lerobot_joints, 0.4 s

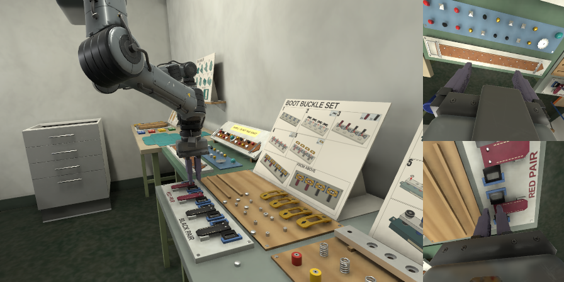R joints -6 24 -43 94 -38 -68 -5, 232 -121 847, -1 0 -100, -100 4 1, 17. L joints -13 -2 9 113 3 -100 -12, 350 303 1002, 0 0 -100, 0 -100 0, 94. Torso joints 673. Base. Camera 28 -944 1130, 31 93 -20, 94 -33 -7
{"right_j1.pos": -6.0, "right_j2.pos": 24.3, "right_j3.pos": -43.4, "right_j4.pos": 93.8, "right_j5.pos": -38.2, "right_j6.pos": -68.1, "right_j7.pos": -4.6, "right_grip.pos": 18, "left_j1.pos": -12.9, "left_j2.pos": -1.6, "left_j3.pos": 9.1, "left_j4.pos": 113.0, "left_j5.pos": 2.8, "left_j6.pos": -100.0, "left_j7.pos": -12.0, "left_grip.pos": 100, "t1.pos": 673.5, "forward.pos": 0.0, "left.pos": 0.0, "turn_left.pos": 0.0}

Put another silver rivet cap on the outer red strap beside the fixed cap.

{"right_j1.pos": -10.9, "right_j2.pos": 18.6, "right_j3.pos": -23.5, "right_j4.pos": 93.5, "right_j5.pos": -41.0, "right_j6.pos": -71.3, "right_j7.pos": 6.7, "right_grip.pos": 23, "left_j1.pos": -12.8, "left_j2.pos": -1.6, "left_j3.pos": 9.1, "left_j4.pos": 112.9, "left_j5.pos": 2.8, "left_j6.pos": -100.0, "left_j7.pos": -12.0, "left_grip.pos": 100, "t1.pos": 674.1, "forward.pos": -0.1, "left.pos": 0.1, "turn_left.pos": 0.0}
